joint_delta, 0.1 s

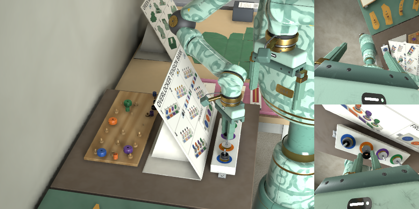R joints 23 48 -87 125 53 -95 130, 162 -181 87, 0 -1 -100, -32 -95 1, 24. L joints 115 35 -103 111 -103 102 -139, 389 134 467, 0 0 -100, 0 -100 0, 110. Torso joints 548. Base. Camera 1264 729 1080, -56 -64 -53, -75 66 -1

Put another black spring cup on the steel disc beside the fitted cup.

R496495499487491511494491 B500500500
